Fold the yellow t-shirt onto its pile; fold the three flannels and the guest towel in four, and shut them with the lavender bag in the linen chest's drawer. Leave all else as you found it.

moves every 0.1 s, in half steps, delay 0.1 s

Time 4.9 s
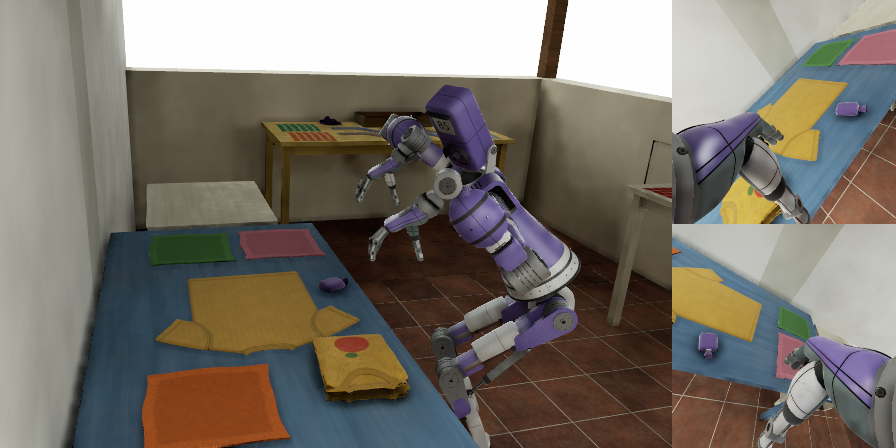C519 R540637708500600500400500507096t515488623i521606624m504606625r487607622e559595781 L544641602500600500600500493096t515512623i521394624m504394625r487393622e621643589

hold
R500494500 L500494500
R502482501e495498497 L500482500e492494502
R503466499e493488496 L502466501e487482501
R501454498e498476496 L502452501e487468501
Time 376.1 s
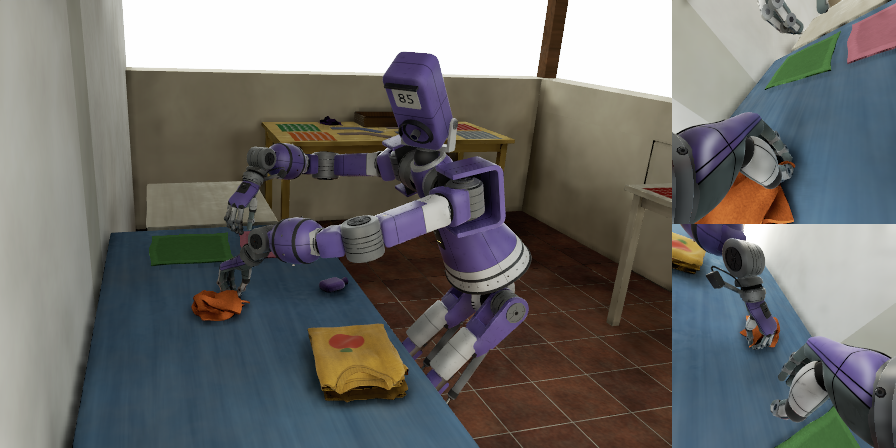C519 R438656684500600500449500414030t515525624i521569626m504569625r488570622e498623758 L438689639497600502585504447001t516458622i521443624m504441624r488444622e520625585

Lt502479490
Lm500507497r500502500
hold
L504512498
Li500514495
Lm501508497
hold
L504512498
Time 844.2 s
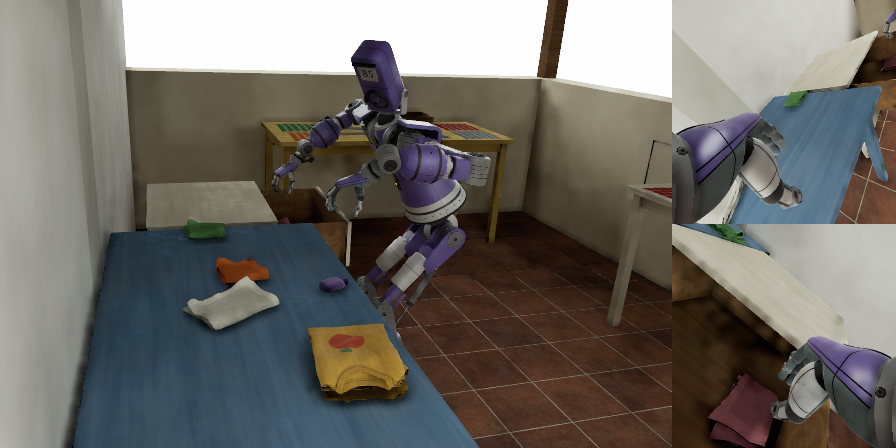C519 R453692919499600501408500462044t515518624i521577625m504577625r488574622e535603946 L514644702487599504594514470060t515491624i521416626m504416625r488415622e612609709

Rr500511500
hold
hold
R500500500
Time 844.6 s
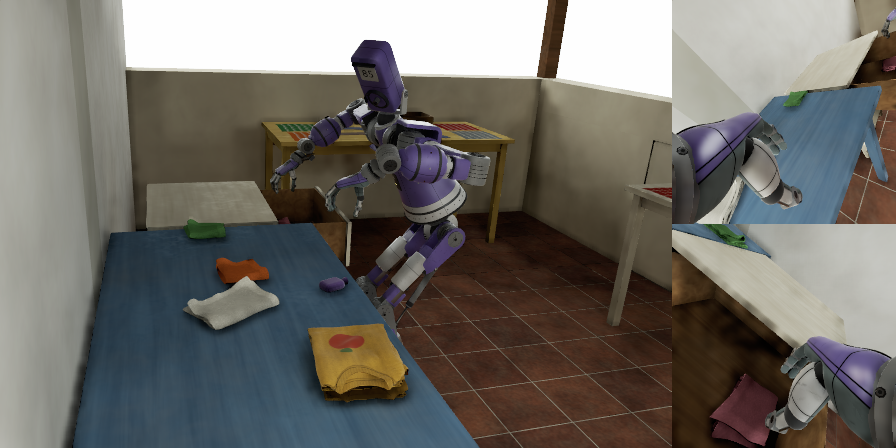C519 R454691918500600500408500461063t515508624i521586626m504586625r488587622e535603946 L514644702487599504594514470060t515491624i521416626m504416625r488415622e612609709

R499496497t500503500r500498500 L498500503t500505500i500495500m500495500r500496500
R501484491501496498500t500509500i500497500m500498500 L491500506500504500500t500506500i500494500m500494500r500494500
R501468481501490498500t500502500i499500500m500499500 L484502513499508497500
R500454471500486500500t500499500i500499500m500499500 L475504519499512497500
R500442464500482500500 L469504525498516496500
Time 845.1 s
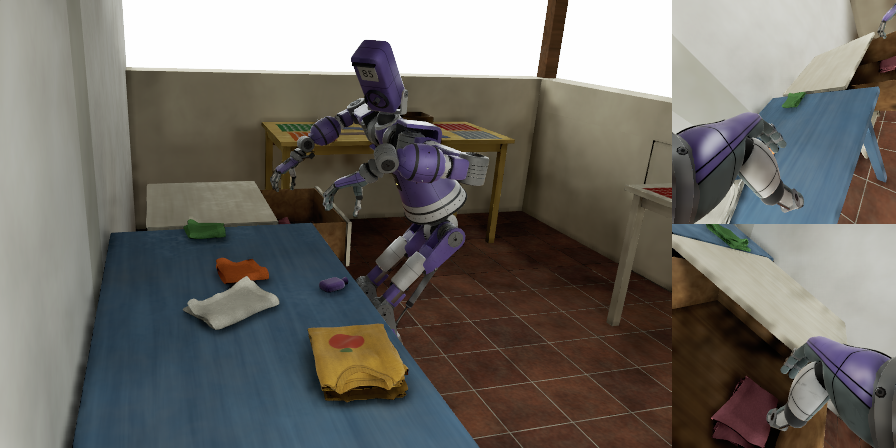C519 R454687916500600501410501457057t515512624i521585626m504585625r488585622e537602946 L512644704488599504593513467071t515496625i521410626m504410625r488409622e609608707

R500436457500480500500 L467504528498518496500
R499434451500478500500 L464504529498518496500
R495438449500476500500 L464504529499518497500
R494444448500476500500 L464506529499520497500
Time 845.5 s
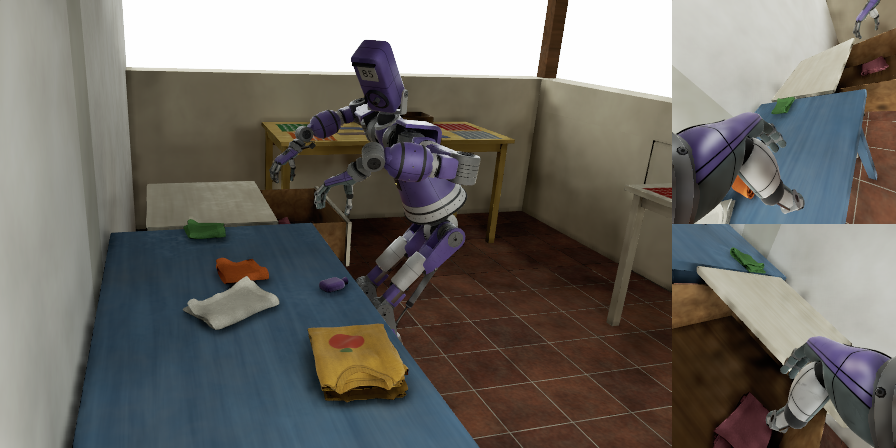C519 R454675908500600501416500446060t515510624i521584626m504585625r488585622e538601946 L505645709491600504589510456072t515497624i521410626m504410625r488409622e602608703

R493454445498476499500 L465506527498520496500
R493462445498476499500 L466506526498518496500
R493472445498474499500 L467504524498518499500
R492480444500474500500 L468506522498518499500
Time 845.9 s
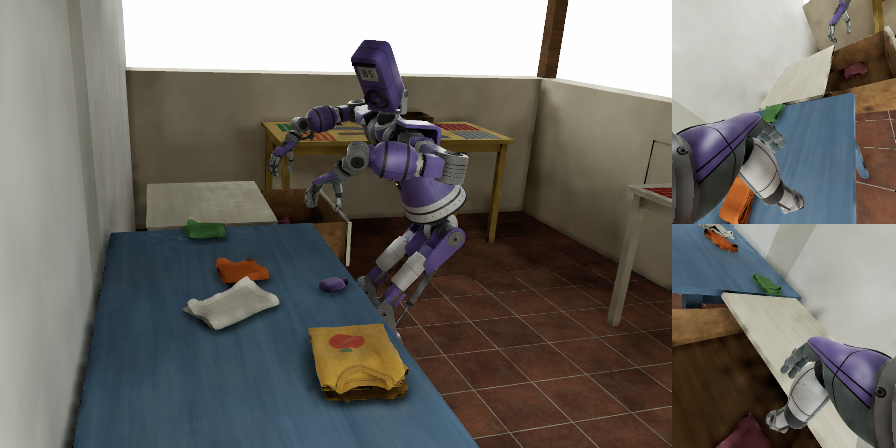C519 R452664895500600501429500430060t515510624i521584626m504585625r488585622e532604946 L497646715495600504581507442072t515497625i521410626m504410625r488409622e590607699

R488484442500476500500 L468506522498518499500
R487484441500474500500 L468506522498518499500
R485484442500474500500 L471506522498516499500
R483484438500474500500 L471508522498516499500
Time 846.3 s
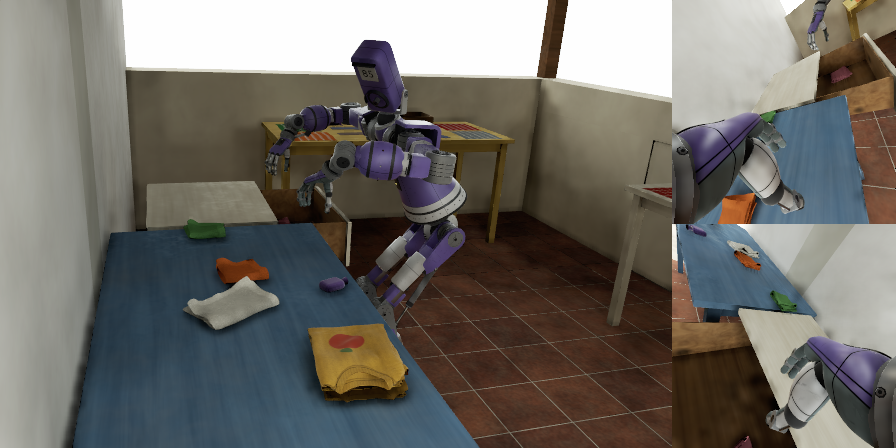C519 R450660883500600501444501417060t515510624i521584626m504585625r488585622e522607943 L491647720496600503573505432072t515497625i521410626m504410625r488409622e580606698

R482486437498474499500 L472508520497518498500
R482488437498474499500 L471508519498518496500
R478488435500474500500 L471506519498518499500
R477490434500474500500e436514460 L473508518498516499500
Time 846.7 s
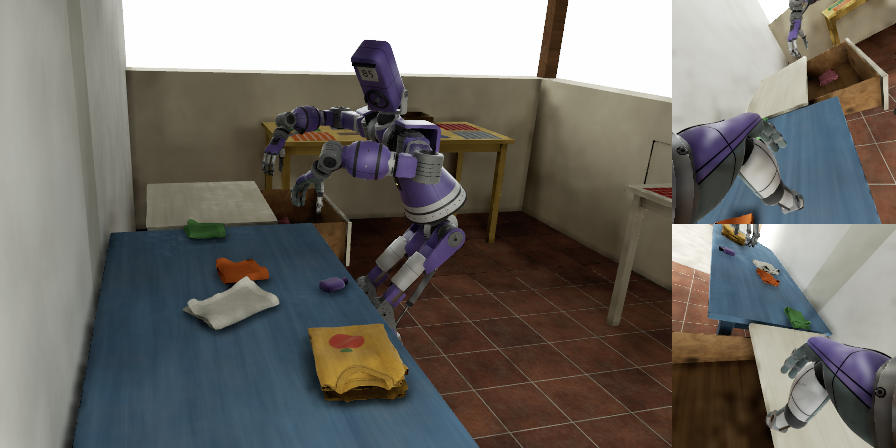C519 R446657869501600501461501408060t515510624i521584626m504585625r488585622e509612937 L485649724498600502564503423072t515497624i521410626m504410625r488409622e570606698

R477490434500472500500e434510454 L475508517498516499500
R473492432500472500500e435508450 L475508517498516499500
R472494431500472500500 L475510517498516499500
R471494428499472502500 L476508515498516499500
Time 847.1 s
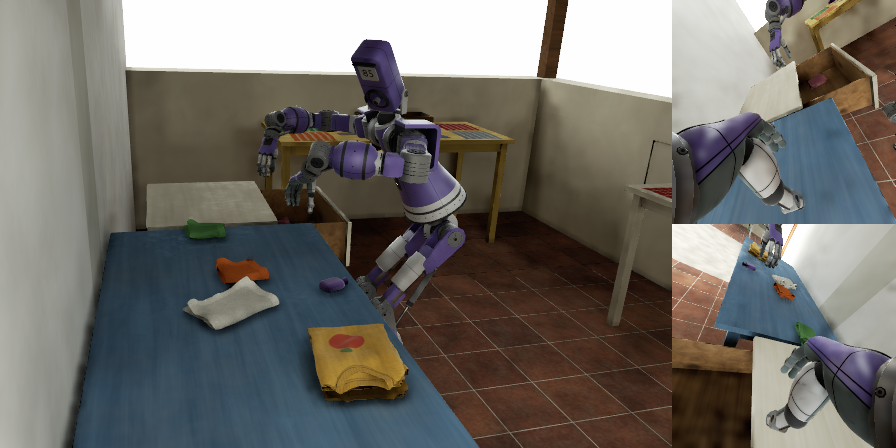C519 R441656857501600501477501403060t515510624i521584626m504585625r488585622e498613929 L480651728499600501555502417072t515497624i521410626m504410625r488409622e564606698

R469494427499472502500 L476508515500516500500
R470496430500472500500 L477508513500516500500e467494507
R471498435500474500500 L479508510498514499500
R474498442500478500500 L483506508497512501500
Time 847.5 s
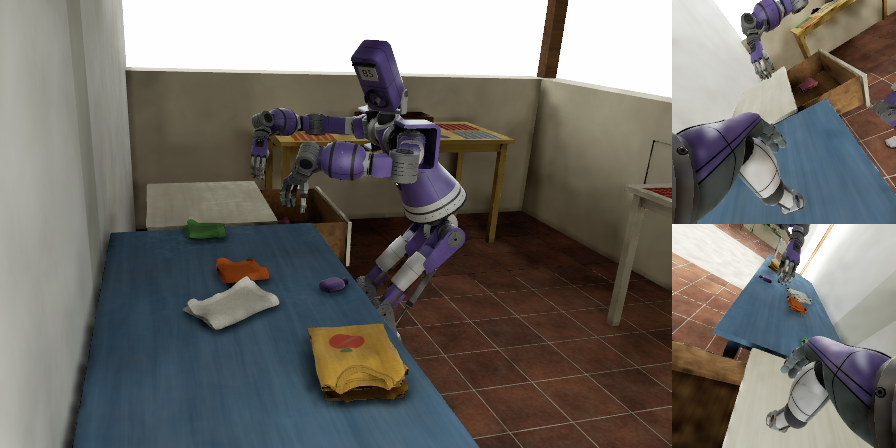C519 R435654842500600501498501400060t515510624i521584626m504585625r488585622e485616915 L475653731500600501545501411072t515497624i521410626m504410625r488409622e556607699

R481500456500484500500 L488506507499508502500
R487500470500488500500 L492504504500506500500
hold
R497500498
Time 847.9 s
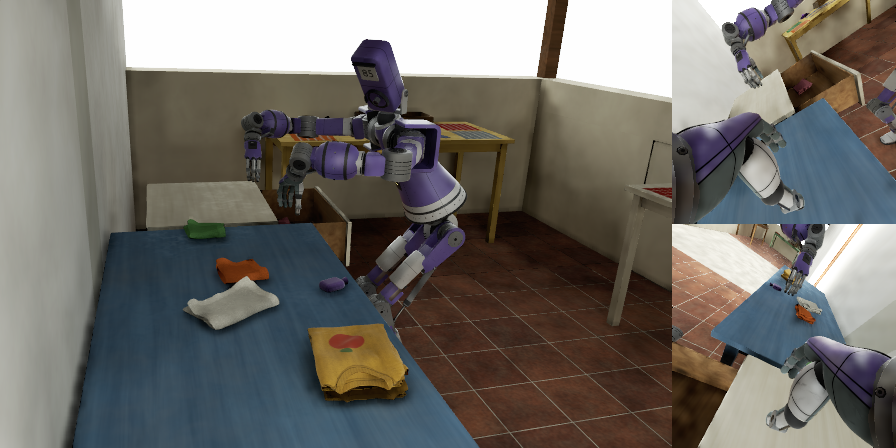C519 R430654832501600501512501401060t515510624i521584626m504585625r488585622e478616903 L472654732500600500539500408072t515497625i521410626m504410625r488409622e551606701

hold
hold
B500501500
B501505500
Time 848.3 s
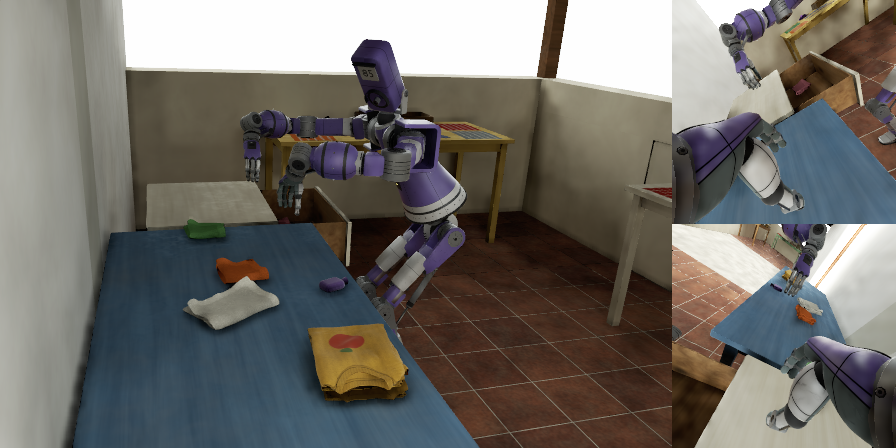C519 R430654832501600501512501401060t515510624i521584626m504585625r488585622e478616903 L472654732500600500539500408072t515497625i521410626m504410625r488409622e551606701

B503511500
B506518500
R501500496 B507525500
B508530500
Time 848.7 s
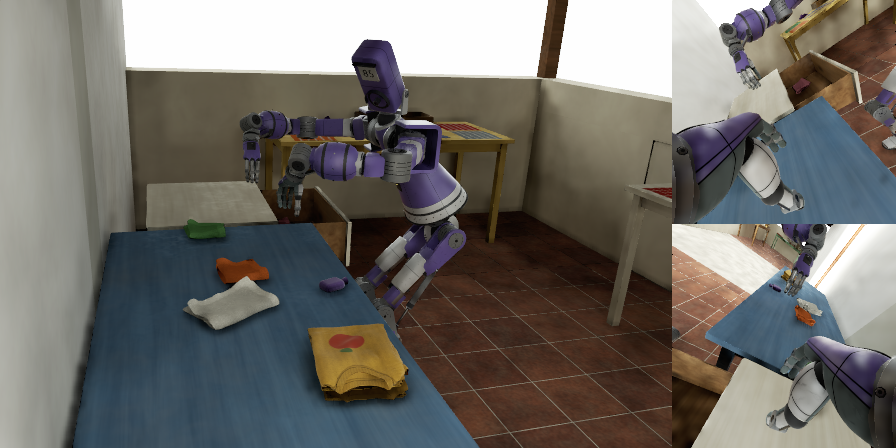C519 R430654825501600501512500401060t515510624i521584626m504585625r488585622e478616896 L472654725500600500539500408072t515497625i521410626m504410625r488409622e551606694

B509533500
B510535500
B510534500
B510534500
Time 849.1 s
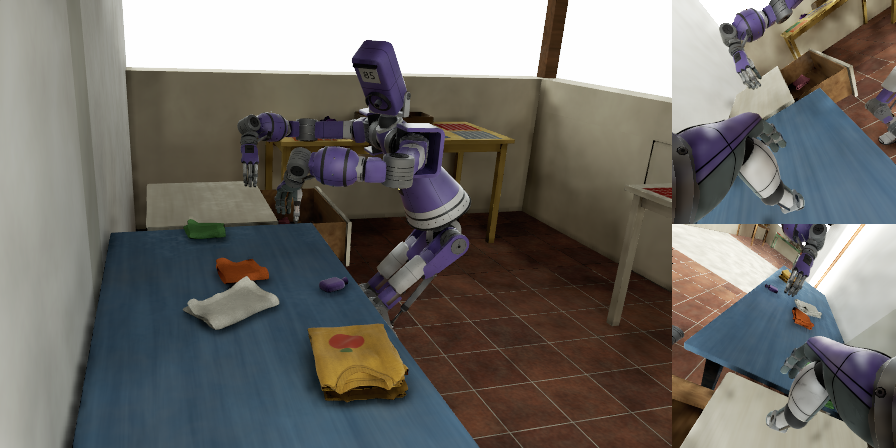C519 R430654812501600501512501401060t515510624i521584626m504585625r488585622e478616885 L472654712500600500539500408072t515497625i521410626m504410625r488409622e550606682

B509531500
B508528500
B506523500
B504517500
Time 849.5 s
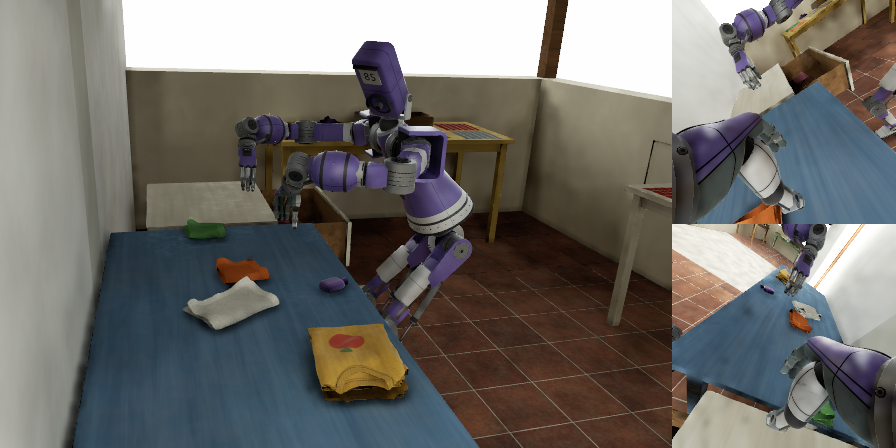C519 R429654798501600501512501401060t515510624i521584626m504585625r488585622e477616871 L471654698500600500539500408072t515497625i521410626m504410625r488409622e550606668

B503510500
B503504500
B510505500
B523511500
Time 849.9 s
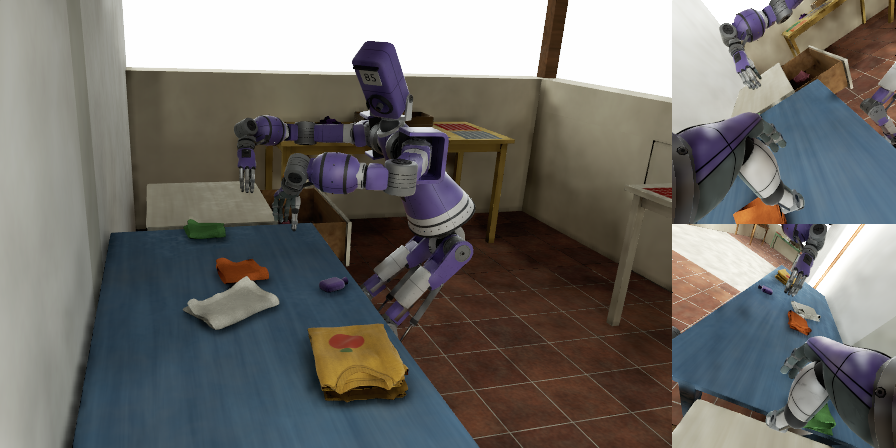C519 R429654794500600501512501401060t515510624i521584626m504585625r488585622e476616865 L471653694500600500539500408072t515497625i521410626m504410625r488409622e549606662

B537518501
B547523501
B551526501
B552526500
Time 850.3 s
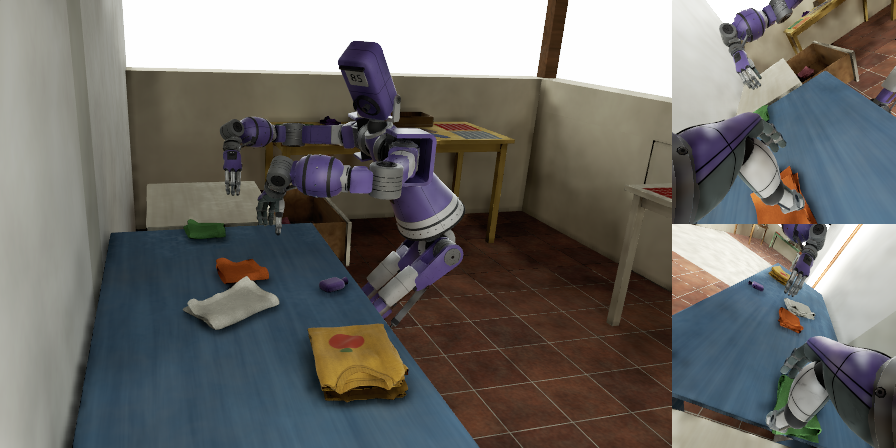C519 R413654780501600501512501401060t515510624i521584626m504585625r488585622e461616851 L455654681500600500539500408072t515497625i521410626m504410625r488409622e534606649

B546523500
B535518500
B522511500
R507496504499500502500
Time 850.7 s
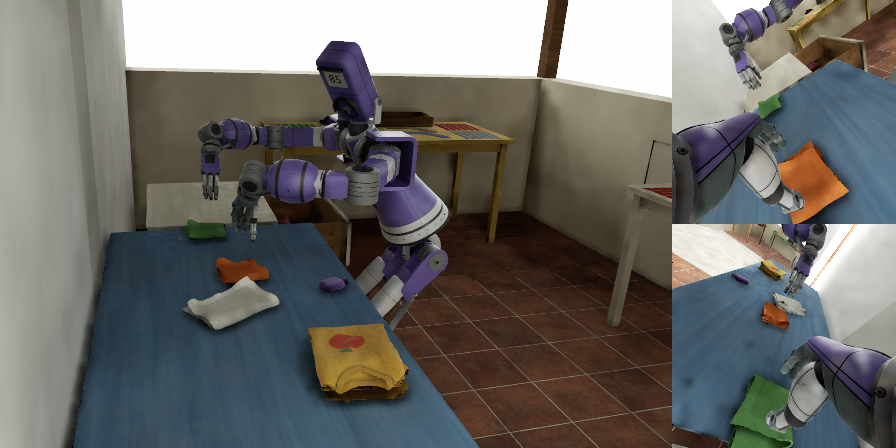C519 R400655769501600501512501401060t515510624i521584626m504585625r488585622e449616841 L442654669500600500539500408072t515497625i521410626m504410625r488409622e522606639

hold
hold
hold
R497502498
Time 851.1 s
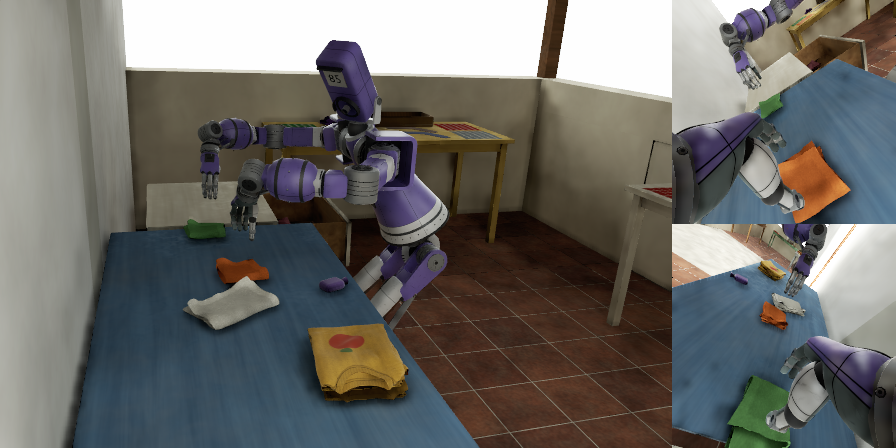C519 R400654769500600500512500401060t515510624i521584626m504585625r488585622e448616840 L442654669500600500539500408072t515497625i521410626m504410625r488409622e521606638

hold
hold
R498508496500498500500t500501500m500499500r500499500 L498510503t500499500m500501500r500501500
R494520491500494500500t500504500i500499500r500498500 L493522507t500497500r500503500
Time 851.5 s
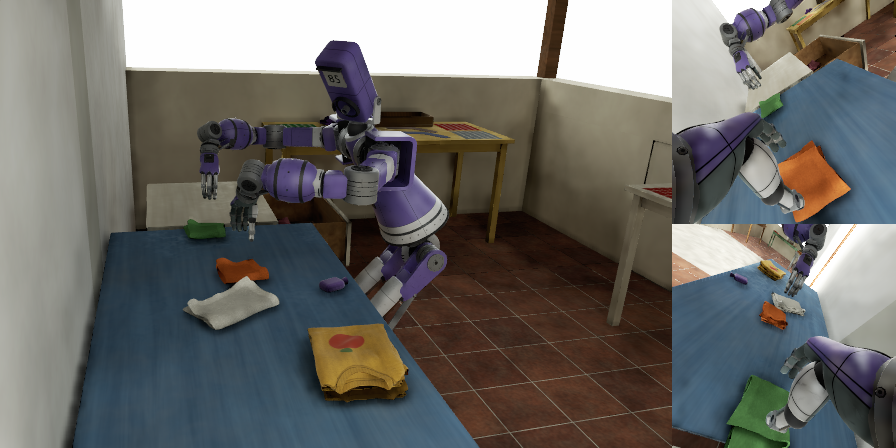C519 R400655769500600500512500401060t515510624i521584626m504585625r488585622e448616839 L442654669500600500539500408072t515497624i521410626m504410625r488409622e521607638

R492532487500490500500t501511500i500494500m500497500 L491536511t501486500i500507500m500504500
R488540485500490500500t500503500i500499500m500499500 L488544514t500499500i500499500m500501500
R489548483500490500500t500497500m500499500 L488550514t501487500i500507500m500505500
R489554483499490502500i500502500 L488554514t500506500i500499500m500499500
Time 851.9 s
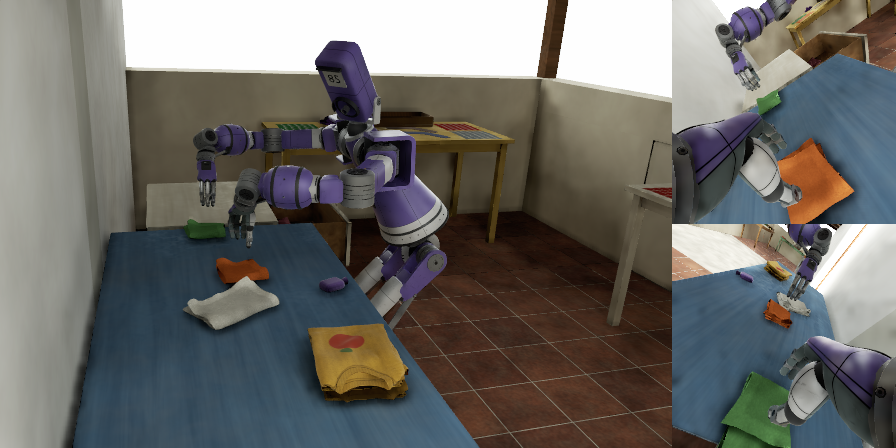C519 R398661766500600500518500402051t515516624i521582626m504583625r488583622e446619836 L440662671500600500539500408062t515490625i521412626m504412625r488412622e519609638

R488560485499490502500 L492556512m500499500
R491556489500494500500 L494554508m500498500
R493554493500496500500 L497550505e492514504
R494548494 L498542503e491508503
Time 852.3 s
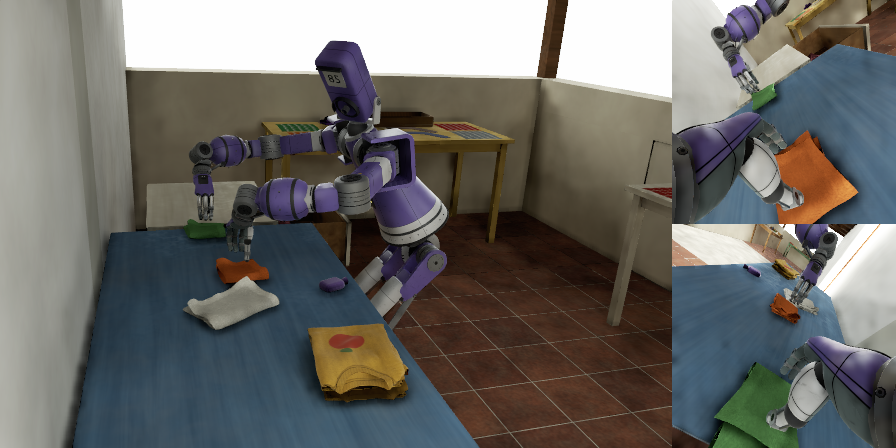C519 R395675763500600500524500403056t515511624i521583626m504583625r488583622e445625828 L438675674500600500539500408067t515494625i521413626m504412625r488412622e516614640

R496538495500498500500 L498532503
R498530499 L499524502
R498514499
hold
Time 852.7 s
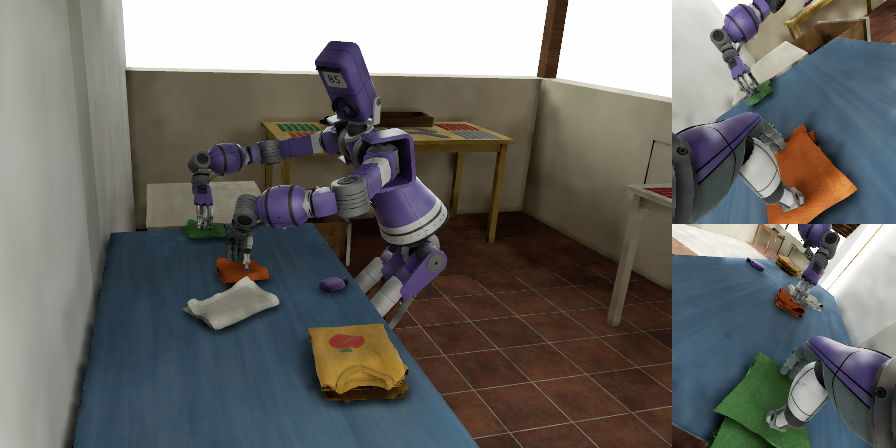C519 R395681762501600500525500403056t515511624i521583626m504583625r488583622e445628826 L438680674500600500539500408067t515494625i521413626m504412625r488412622e515615640

L500500500
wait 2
R500504500 L500504500
R500508500 L500508500
R500510500 L500510500
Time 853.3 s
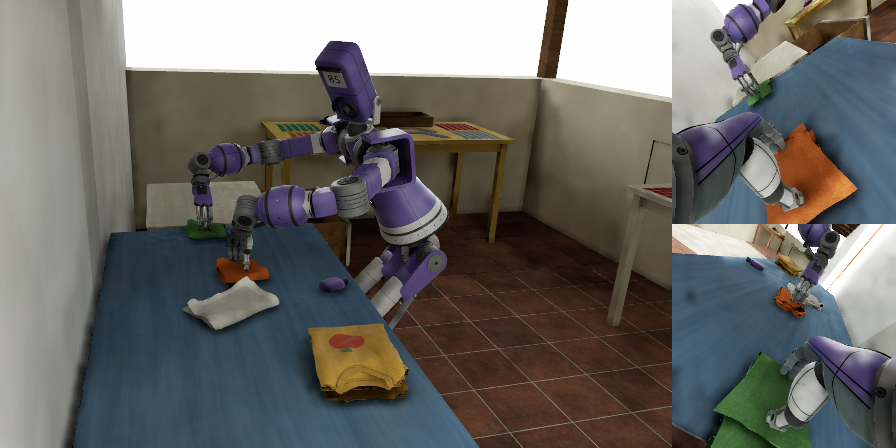C519 R395682762500600500525500403056t515511624i521583626m504583625r488583622e445629826 L438680674500600500539500408067t515494625i521413626m504412625r488412622e515616640

R500510500 L500510500
R500510500 L500510500
R500512500 L500510500
R500512500 L500510500
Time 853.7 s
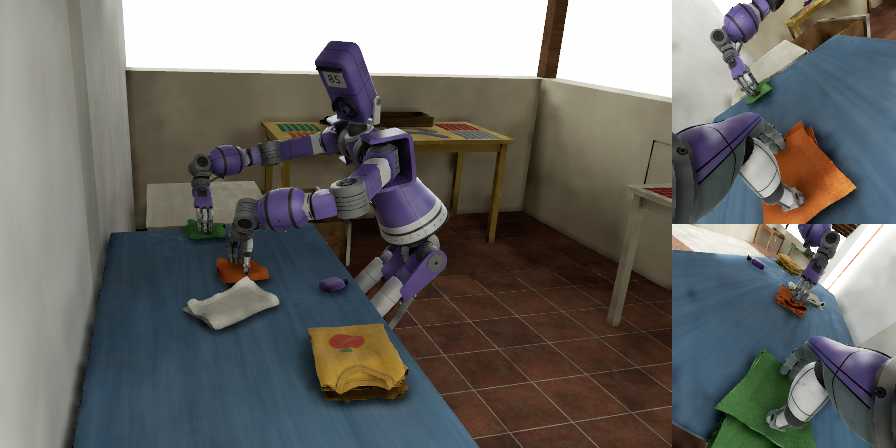C519 R395684762500600500525500403057t515511624i521583626m504583625r488583622e445630825 L438682674500600500539500408067t515494625i521413626m504412625r488412622e514617640

R500510500 L500510500
R500510500 L500510500
L500510500
R500508500 L500510500
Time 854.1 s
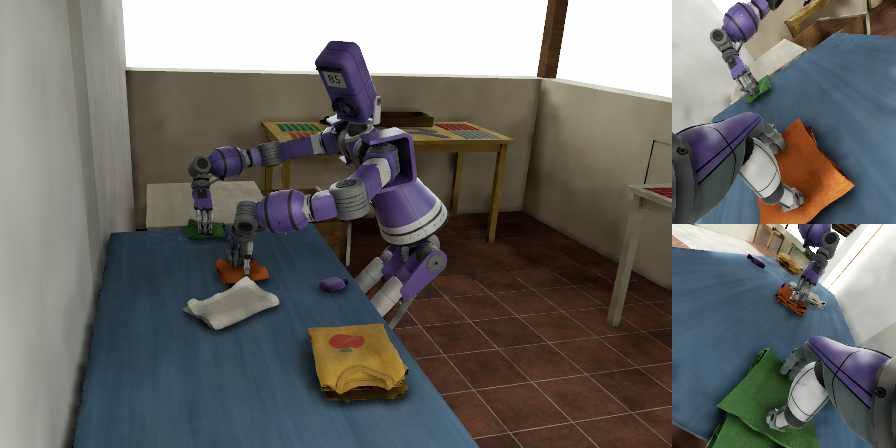C519 R395685762500600500525500403057t515511624i521583626m504583625r488583622e445630825 L438684674500600500539500408067t515494625i521413626m504412625r488412622e514618641

L500510500t500499500i500499500r500502500
R501510503m499501500 L500510500t500493500i500503500m500502500r500505500
Lt500487500i500506500m500504500
Lt501485499i500508500m500505500r500504500
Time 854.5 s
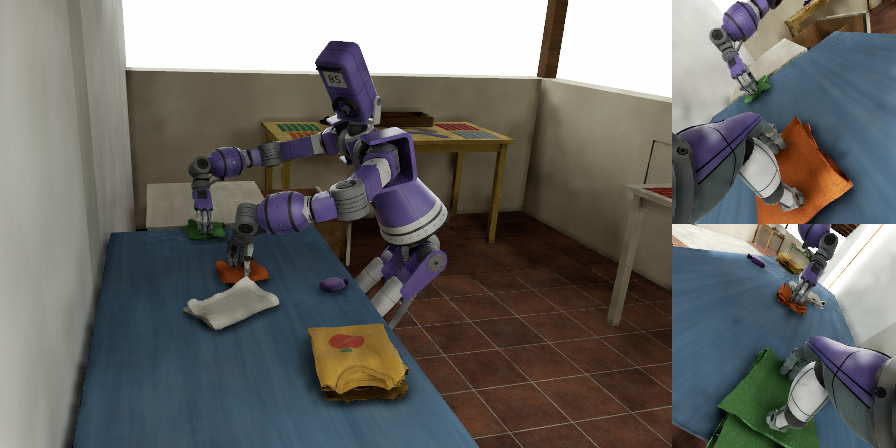C519 R395685762500600500525500403057t515511624i521583626m504583625r488583622e445630825 L438685674500600500539500408064t515492625i520413626m504413625r488415622e514618641

R500510500 L500508500t500490500i500506500m500505500r500504500
Li500505500m500505500r500506500
L499510497t500499500i500505500m500505500r500507500
Rm500501501 Lm500505500r500506500
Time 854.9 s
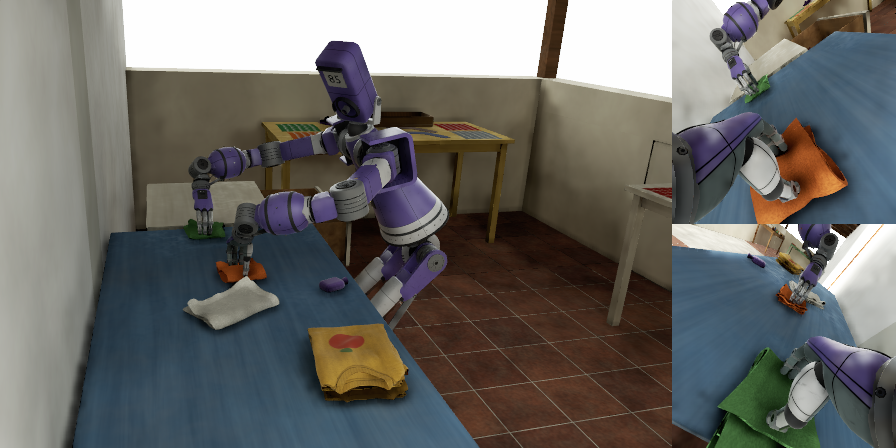C519 R395685762500600500525500403057t515511624i521583626m504583625r488583622e445630825 L438685674499600500539501408050t515482625i520418626m504417625r488419622e514618641

Rr500501499 Lr500505500
Rt501500501 L501510498t500500499m500503500r500504500
hold
Ri499500499 Lt499500500r500503500
Rt501500500r500500501
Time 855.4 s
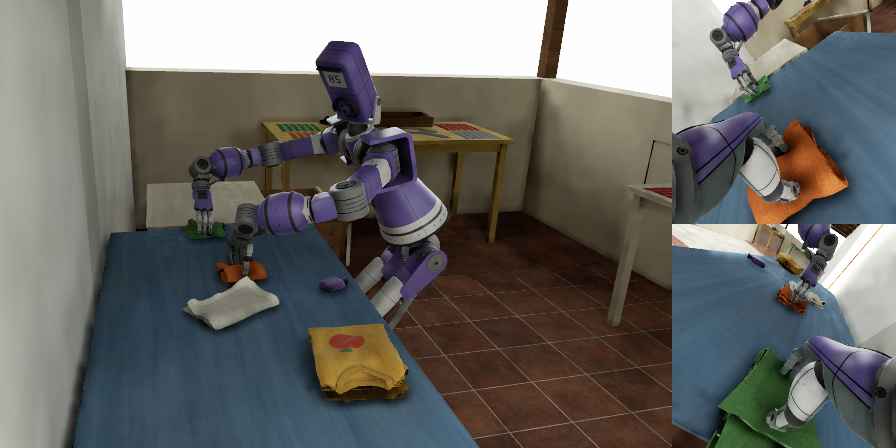C519 R395685762500600500525500403057t515511625i521583625m504582625r488584621e445630825 L438685674499600501539501408047t516483624i520421626m504422625r488426622e514618641

Rt501501500i500498500m500499501r500498501 Lt500497500i500503499m500502500
Rt501504500i500496501m500498500r500494501 Lt500488499i500508499m500505500
Rt501517498i500489500m500494499r500493500 Lt501477496i500514498m500508499
R499512502t502529494i500483498m501491498r500494500 Lt502475494i500515498m500509499r500502500
Rt502531493i500482497m501490498r500494500 L501512498t501483496i500512498m500508499r500504500
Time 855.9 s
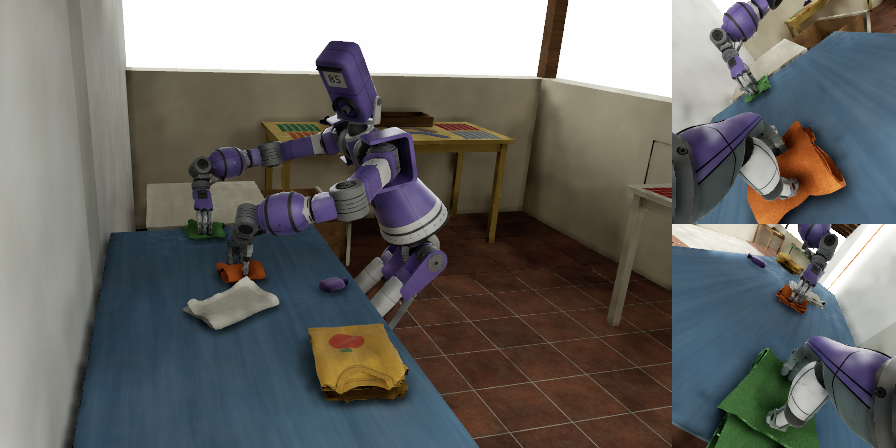C519 R395685762500600500525500403046t515517624i521577625m504578625r488578622e445630825 L438686674499600501539501408030t516472623i520428625m504426625r488427622e514618641

Rt502520495i500486497m500491499r500492500 Lt500493498i500508499r500506500
Rt501508499i500490499r500492500 Lt500497500i500506500
Rt500501500i500494499m500497500r500496500 Lt500499500i500504500m500503500r500502500
Rt500493502i500501501m500502501r500502500 Lt499505501i501500500m500500501r500498500
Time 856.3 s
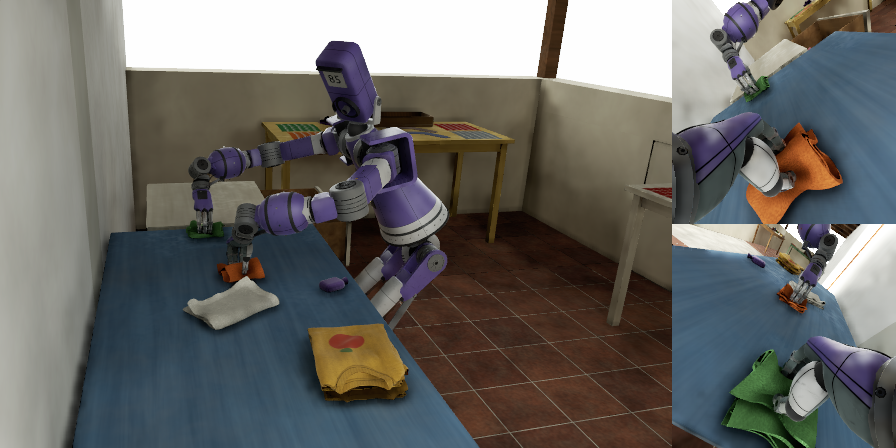C519 R395686762500600499525499403023t516532622i521570625m504571624r488570622e445631825 L438686675499600501539501408025t516470623i520431625m504429624r488432622e514618641

Rt499487502i500506500m500505501r500506500 Lt499508501i501498500m500499501r500496500
Rt499487502i500506501r500506500 Lt499507501i501497500r500496500
Rt499487502i500506501m500505502r500505500 Lt499506501r500496500
Rt500489501i500505501 L501510498m500499501
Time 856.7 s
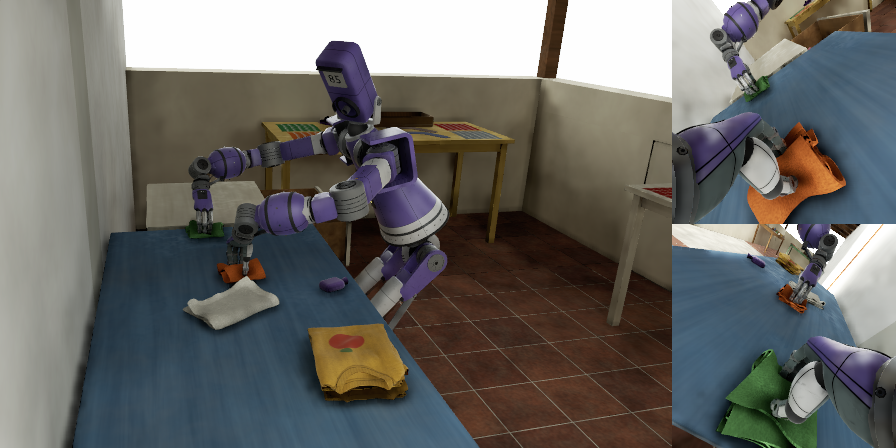C519 R395686762500600499525499403036t515523624i521573625m504574624r488575622e445631825 L438686674499600501539501408033t516477624i521429625m504429625r488429622e514618641

Rt500491501m500503501r500502499 Lt499504501i500498501r499497500
Rt500498500i501500500m500499500r500498500 L501512498t499500501i500500501m500501501r500501500
Rt501510499i500495499m500498499r500493500 Lt500494499i500502500m500502500r500505500
Rt502522496i500489498m500494499 Lt501481495i500509498m500506498r500506500
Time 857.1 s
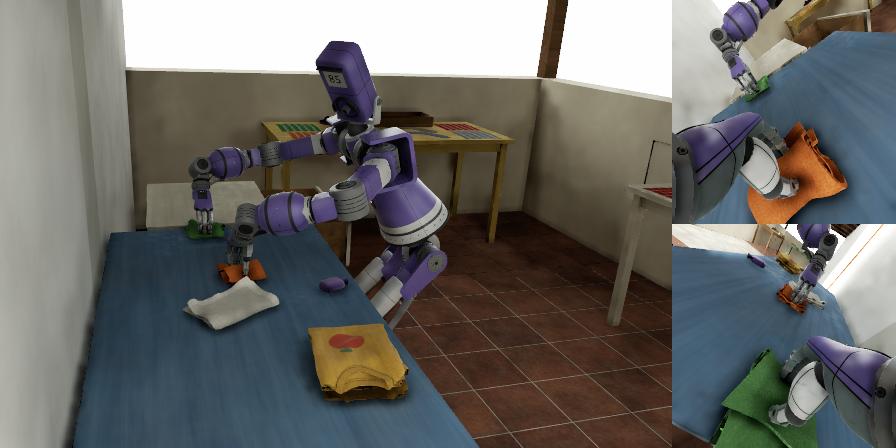C519 R395685762500600499525499403043t515517624i521575625m504575625r488576621e445631825 L438686674499600500539501408034t515478625i521430625m504429625r488428622e514618641

Rt503532491i499483496m500492498 L501510498t502470491i500515496m500509497r500506500
Rt503529490i499484496m500492498r500497500 Lt502473491
Rt502520493i500486497m500493499r500495500 L502512497t502476491i499514496m501508498r500503500
Rm500493499 Li499514496m501508498r500503500
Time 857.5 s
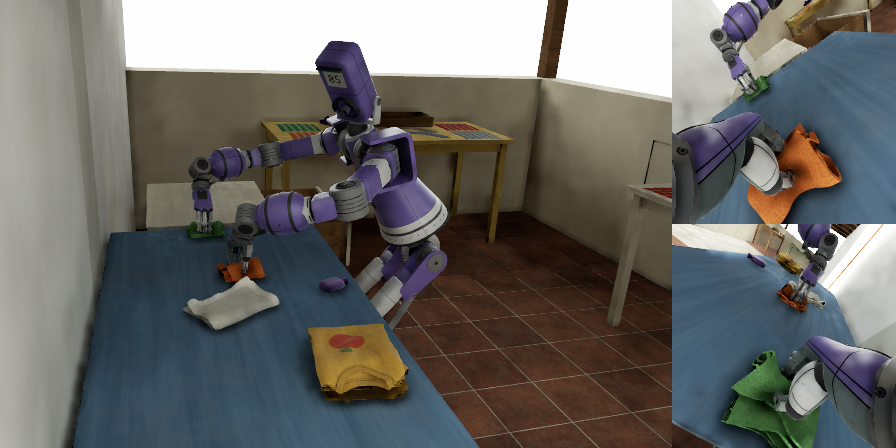C519 R395686762500600499525499403017t516536621i520568624m504570624r488570622e445631825 L438686674499600500539501408018t516466622i521434624m504432624r487433622e514618641

R499512502t501518494i500486497m500493499r500496500 L501510498t502478491r500503500
Rt501520493i499485496m500492499r500495500 Lt502477491i500515496m500509498r500504500
Rt502520492i499484495m501491498 L501512498m500509498
R501512503t502521491i500483495m501491498r500495500 Lt502476491i499516496m500509498r500504499
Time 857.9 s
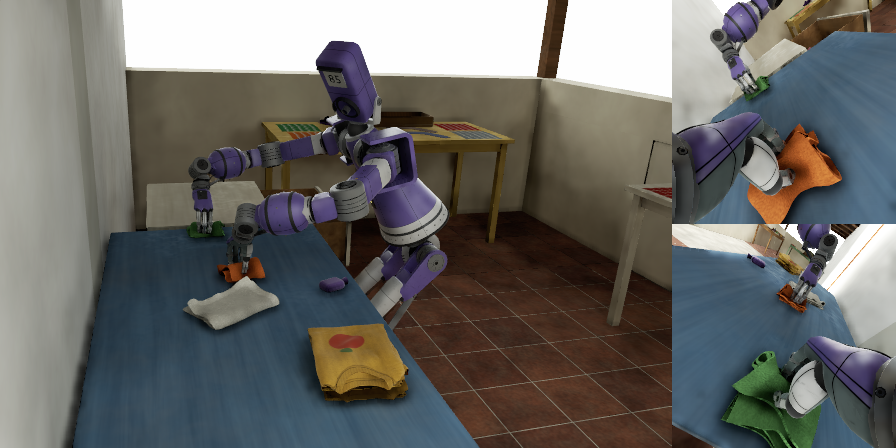C519 R395686762500600499525499403015t517537622i520566625m504567624r487566622e445631825 L438685674499600500539501408017t517466622i521434624m504434624r487435622e514618641

Rt502522491i500483495m501491498 Lt502476490i499516495m501509497
Lt502475490m501509497r500504499
R501512503m500491497r500496499 Li500517495m501510498
Rt502523490i499482494
Rm500491497r500496499 L501510498m500510497
Lt502474489i499517494r500504500
Rt502524490 L502512497t502473489m500510497
Rm501491497
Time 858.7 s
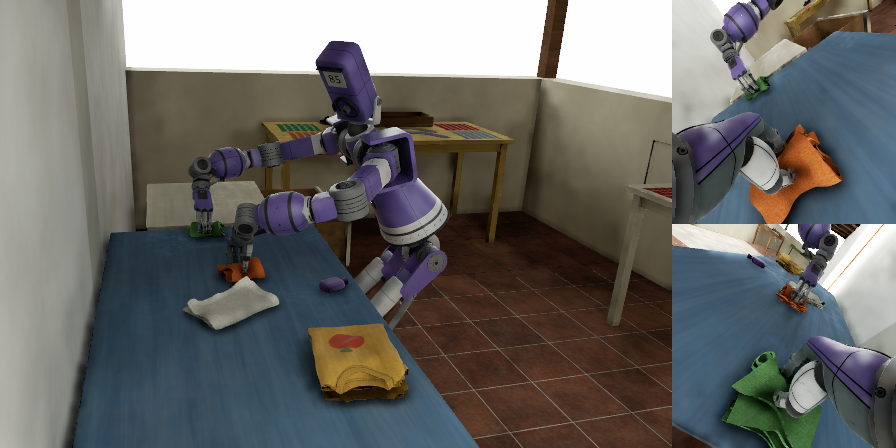C519 R395686762500600499525499403013t517537623i520565625m504565625r487562622e445631825 L438685674499600500539501408015t517466623i522436625m504436625r487439623e514618641

R498510503 Li499517494
hold
R501512503i500482494 Li499518494r501503499
hold
Rr500496499
Lt502472488m501510496r500504499
Rm500490497
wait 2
R499506504t502525489 L502506497
R499500504i500482494 L501502498r501506498
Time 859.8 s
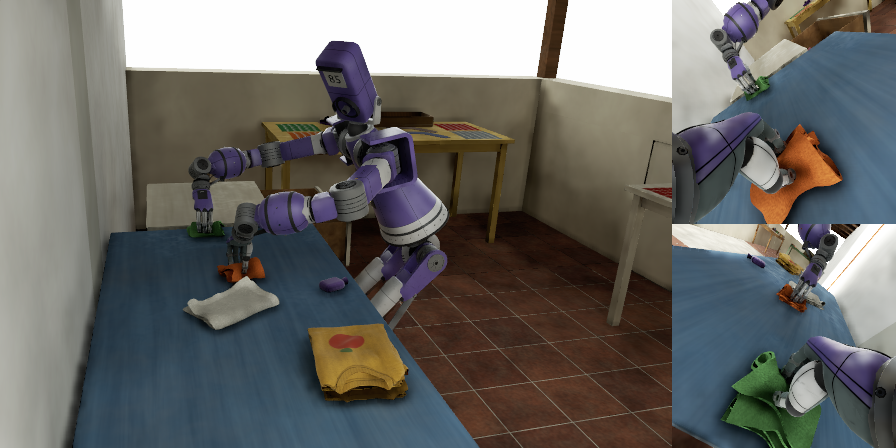C519 R395685762500600499525499403013t517536623i521564625m504564625r487561622e445631825 L438685674499600500539501408015t517466623i522436625m504436625r487439622e514618641

R499498502 L501498498
R499494502 L500494500
R499488502503500499500i499482494 L500488500498500499500r500505498
R501482503r501496499 L500482500
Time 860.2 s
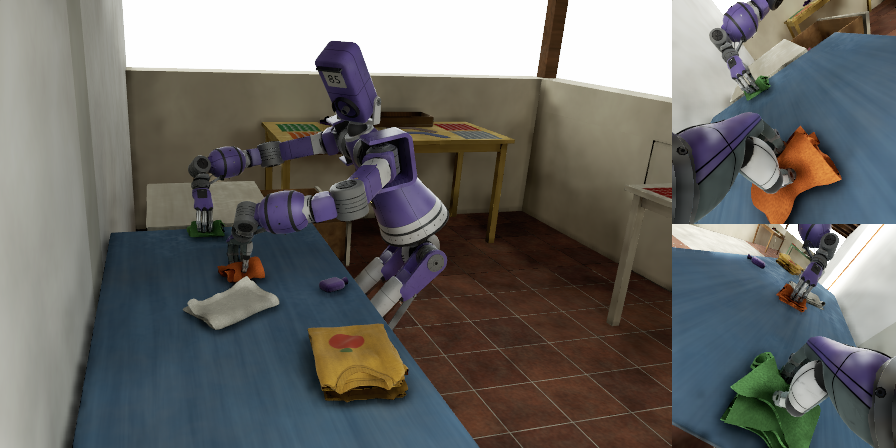C519 R395684762500600500525500403012t517536623i522563625m504564625r487561622e445630825 L438684674500600500539500408014t517466623i522436625m505437625r488441622e514618640

R502476501t501526489m500491497 L502478501
R502474501i498482493 L502476501
R506470502m501490497 L504470505m500510497
R511464505i498481493 L505464511
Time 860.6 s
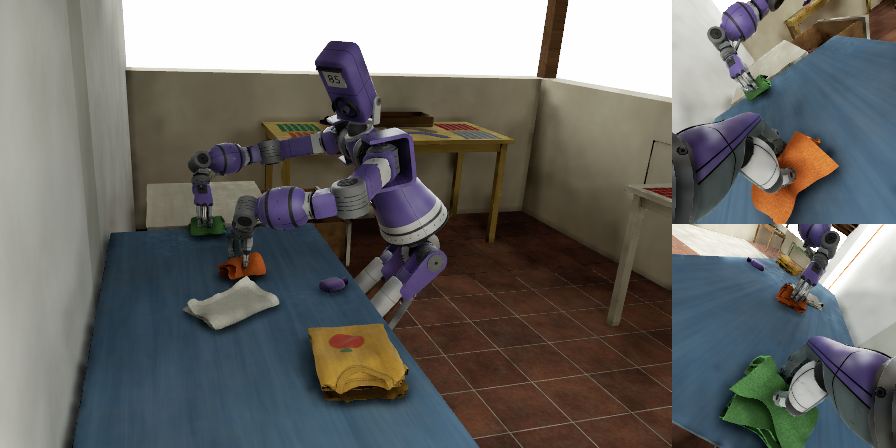C519 R395679763500600501525501403011t517537623i521563626m503563625r487560622e445628827 L438679674500600499539499408014t517466623i522436625m505437625r487442622e515616640

R516462508i499481493 L509462516i498518494m500510496
R519464511t502527488r500496499 L512464515t501471488
R518470509m500490496 L511470512e511480495
R514478507 L508478510i500519493e507484497
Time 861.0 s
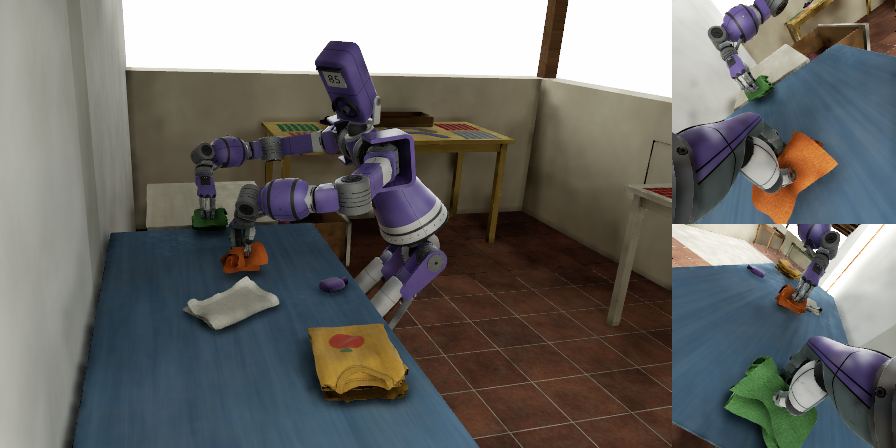C519 R399671764500600501525501403011t517536623i520562625m504563625r487560622e446625832 L440671677500600499539499408014t517466624i520437625m504438625r487442621e517612639

R507488504 L503488507m501510496
Lt502471487
hold
hold
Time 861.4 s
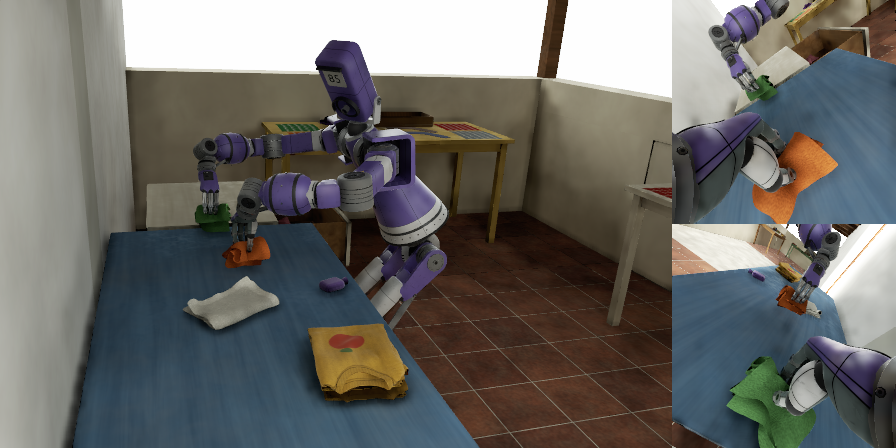C519 R400669765500600501526501403011t517536623i520562625m504562625r487559622e447624833 L441669678500600499539499408014t517466624i522437626m505438625r487442622e518611639

hold
hold
hold
hold
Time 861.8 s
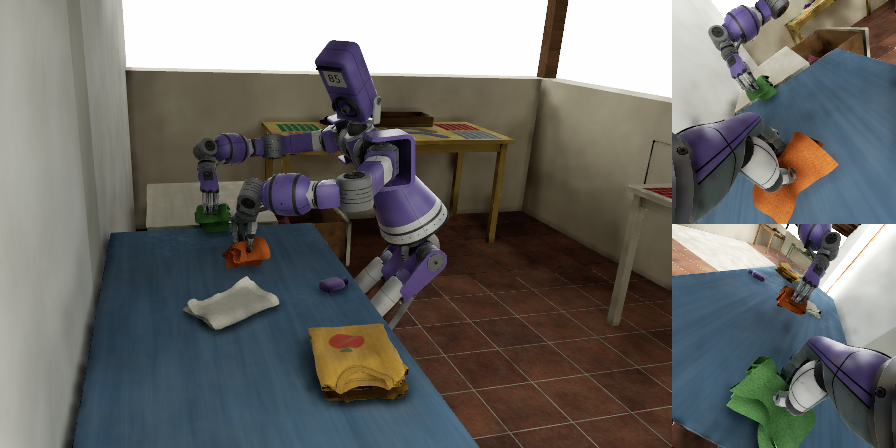C519 R400669765500600501526501403011t517536623i520562625m504562625r487559622e447624833 L441669678500600499539499408014t517466624i522437626m505438625r487442622e518611639

hold
hold
hold
hold
